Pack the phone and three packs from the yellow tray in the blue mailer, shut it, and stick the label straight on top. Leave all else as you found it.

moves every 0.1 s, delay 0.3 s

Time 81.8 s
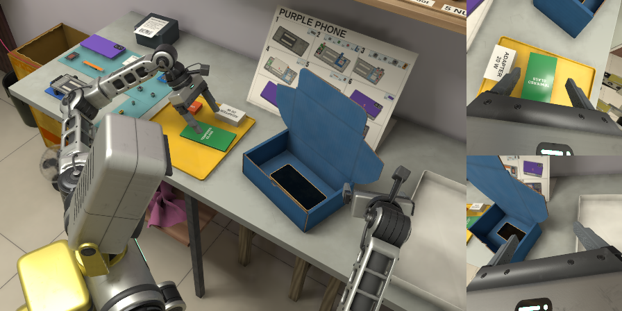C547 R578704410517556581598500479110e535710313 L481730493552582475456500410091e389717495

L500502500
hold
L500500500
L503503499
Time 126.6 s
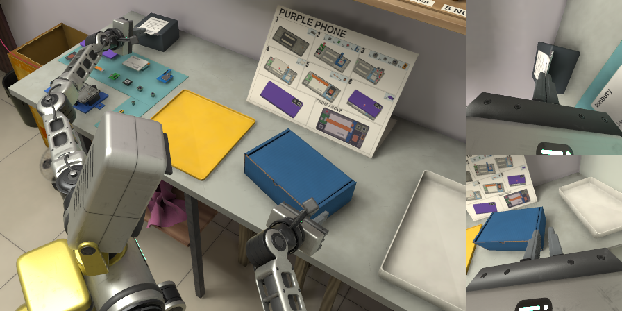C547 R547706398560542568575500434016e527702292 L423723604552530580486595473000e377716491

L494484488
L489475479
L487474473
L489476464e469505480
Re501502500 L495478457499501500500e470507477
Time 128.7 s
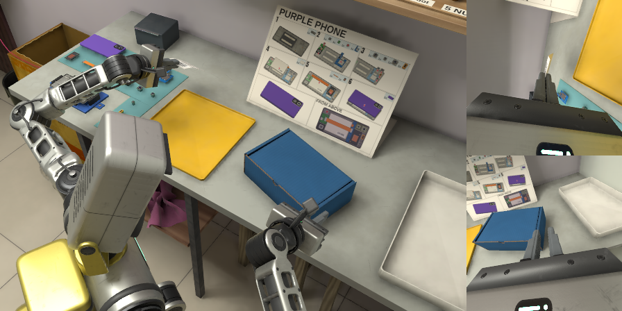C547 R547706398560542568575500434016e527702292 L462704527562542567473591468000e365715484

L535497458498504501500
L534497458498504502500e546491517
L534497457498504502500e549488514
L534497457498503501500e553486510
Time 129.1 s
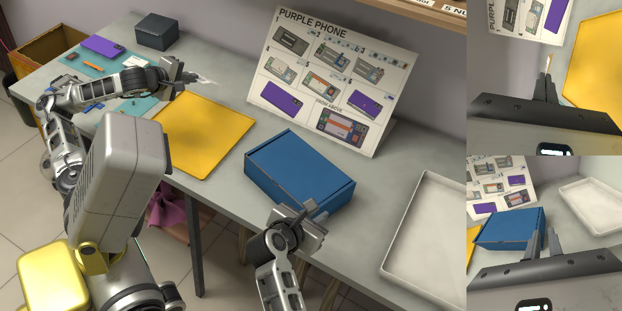C547 R547706398560542568575500434016e527702292 L477703508564545562469589467000e382713493

L535498458498504501500
L535497458498504502500
L534497458498504502500
L534497458498504501500
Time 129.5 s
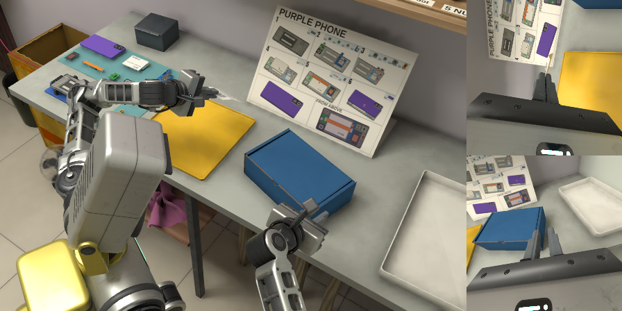C547 R547706398560542568575500434016e527702292 L492702489566548557465587466000e404708497

L534497458498504501500
L535497457498504502500e549483483
L535497457498504502500e541475479
L534496457498504501500e538476476
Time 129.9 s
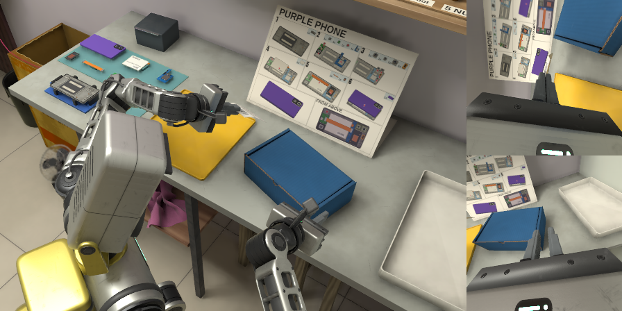C547 R547706398560542568575500434016e527702292 L506701471568552552461585465000e428702494

L534496458498504501500e535478474
L534498459498504501500e532479472
L535500465498503501500e530486473
L535503473499503501500
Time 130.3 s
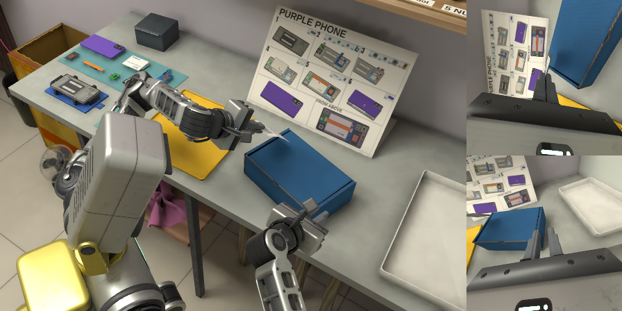C547 R547706398560542568575500434016e527702292 L521699452569555546457583465000e445692483

L528507488
L517508501
L508505505499501499500
hold
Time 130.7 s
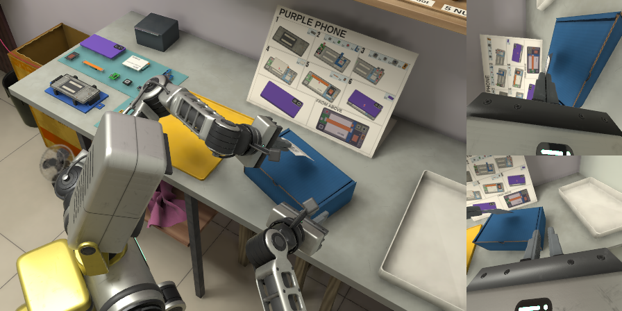C547 R547706398560542568575500434016e527702292 L535700440570557543454582466000e456689473

hold
hold
L501507501
L501514501
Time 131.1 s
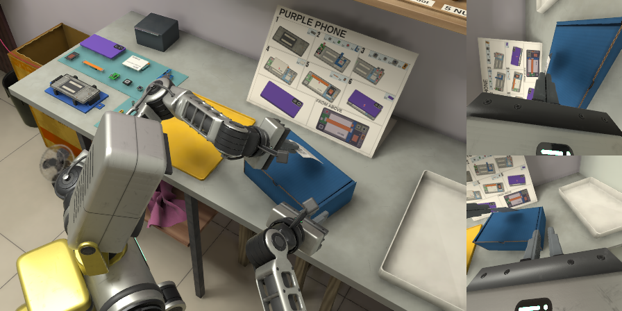C547 R547706398560542568575500434016e527702292 L537702442571557542455582465000e456690474

L501517501
L499516500
L498515499
L498515498
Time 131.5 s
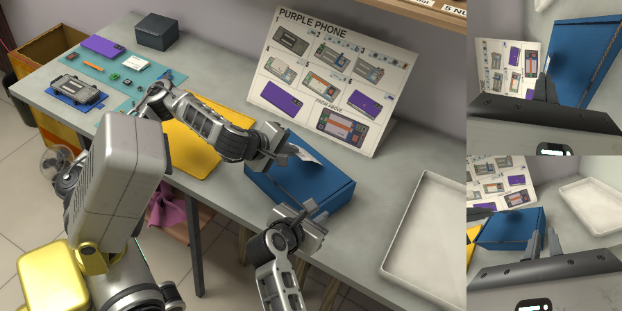C547 R547706398560542568575500434016e527702292 L538706442571557542455582465000e456692474

L497515498
L497516498
L497516498
L498515497
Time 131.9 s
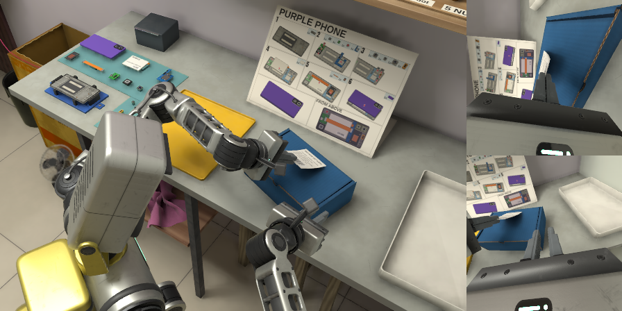C547 R547706398560542568575500434016e527702292 L537713441571557542455582465000e456695476

L498513498
L497512498
hold
L499502499
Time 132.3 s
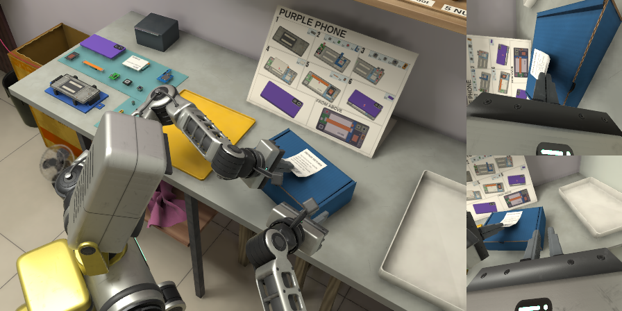C547 R547706398560542568575500434016e527702292 L535719440571557542455582465000e457698476

hold
hold
L500501500500500501510
L500501500500499501509
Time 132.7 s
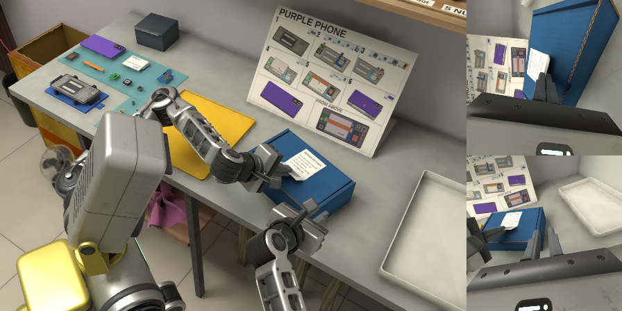C547 R547706398560542568575500434016e527702292 L535721440571556542455582465000e457699477

hold
L500499500
L496497496
L488493490
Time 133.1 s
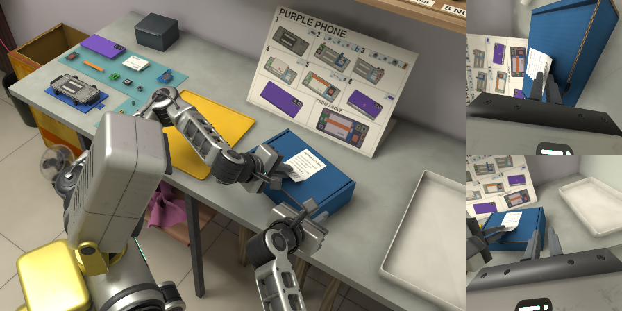C547 R547706398560542568575500434016e527702292 L535721440570557543455582465008e457699476

L484487487500501500500
L488483491500501501500
L499487499498503504500
L510499507497506509500
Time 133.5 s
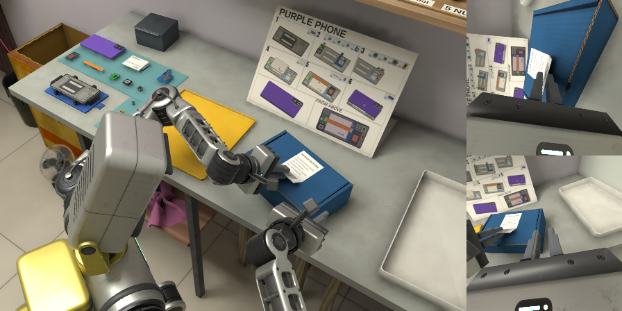C547 R547706398560542568575500434016e527702292 L531718437570557543454582465008e457697476

L516507512497508511500
L516509511498507511500
L512512509498505507500
L508518505499503503500
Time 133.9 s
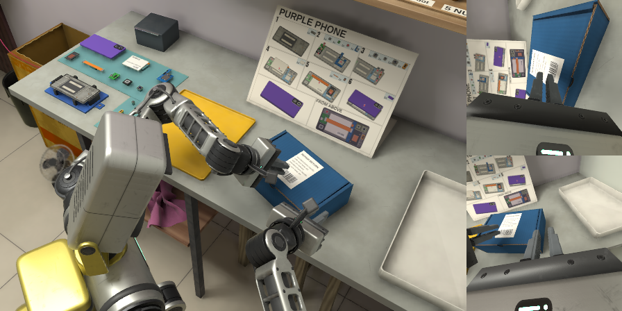C547 R547706398560542568575500434016e527702292 L534716439566566535443575467008e456696476

L504518504
L501510502
L500501501
L501492501
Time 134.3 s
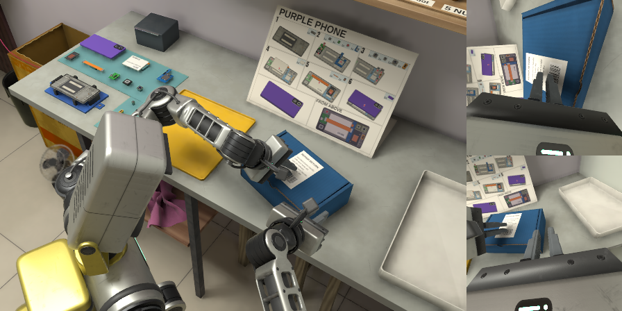C547 R547706398560542568575500434016e527702292 L537722441564570531437571469008e456699477

L508489507
L521494517
L523504518
L512512510
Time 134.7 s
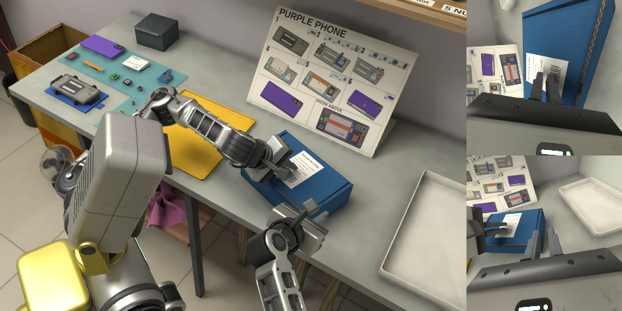C547 R547706398560542568575500434016e527702292 L539720442563571531437571469008e457698477

L503511502
L500507500
L500502500
L500493500
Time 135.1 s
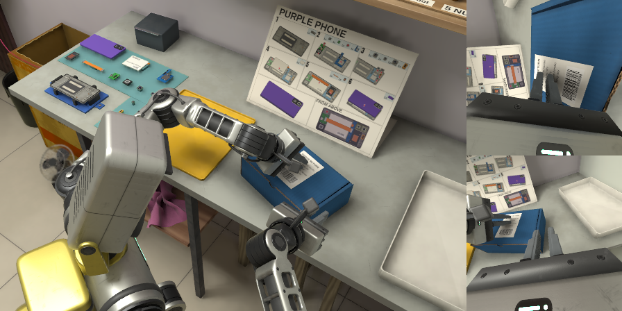C547 R547706398560542568575500434016e527702292 L545722447564570531437571469008e457700477

L508490506
L521494516
L523505518
L512512510
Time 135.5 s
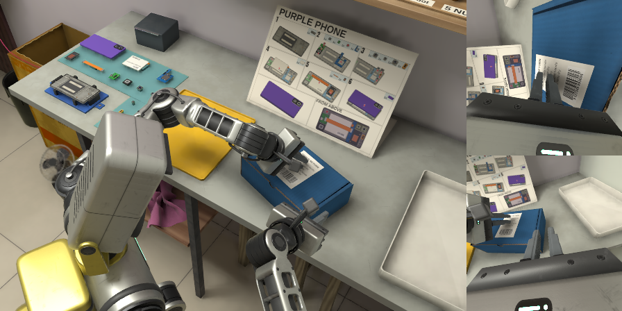C547 R547706398560542568575500434016e527702292 L546720448564571531437571469008e458699476

L503511502
L500508500
L500503500
L500494500
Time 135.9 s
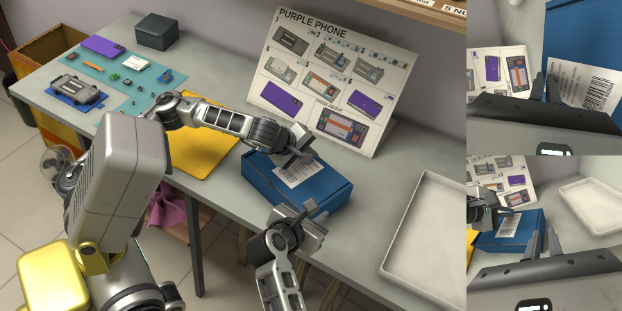C547 R547706398560542568575500434016e527702292 L552722453564570531437571469007e459701475

L497485498
L492478494
L492482493
L495491496
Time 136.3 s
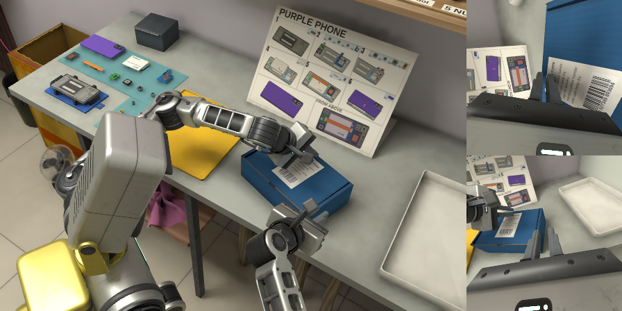C547 R547706398560542568575500434016e527702292 L552719453564571531437571469008e459699474

hold
hold
hold
R500500500500500500540 L490487501500499500540
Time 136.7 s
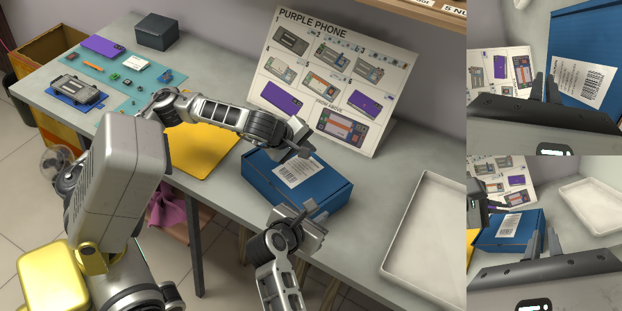C547 R547706398560542568575500434016e527702292 L549714451564571531437571469008e459697474

R500500500500500500540 L478474502500499500540
R500500500500500500523 L465472502500500500537
R500500500 L457479503
L452485503
L452490503
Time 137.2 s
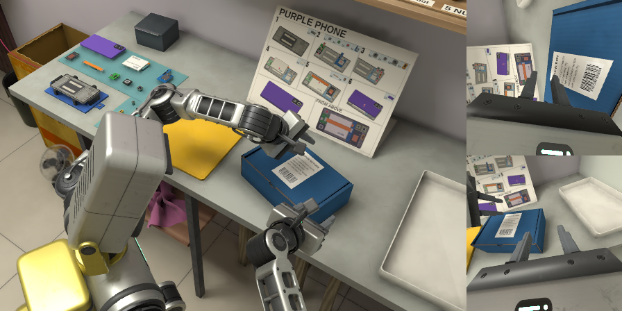C547 R547706398560542568575500434056e527702292 L543707451564570532437571468048e454693477

L461494503
L472496502
L485499500
hold
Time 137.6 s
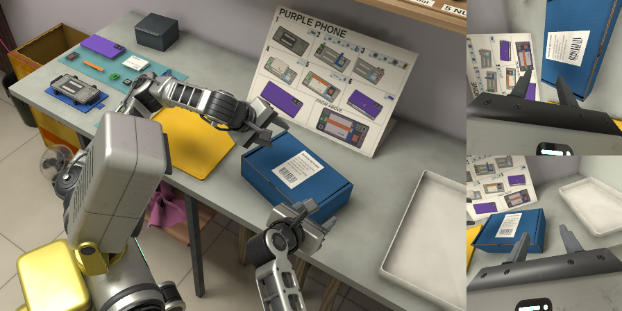C547 R547706398560542568575500434060e527702292 L523701453564570532437571469050e442692484

hold
hold
L500500500
hold
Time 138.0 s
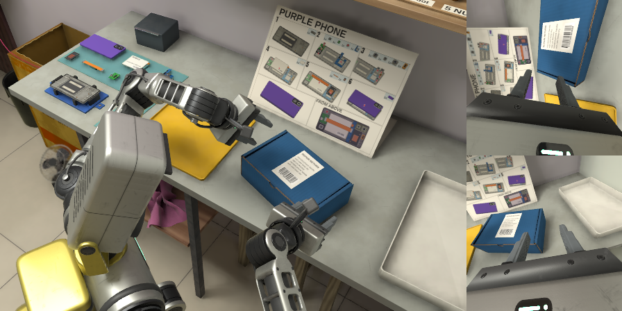C547 R547706398560542568575500434060e527702292 L518700453563570532437571468050e440691485

hold
hold
hold
hold
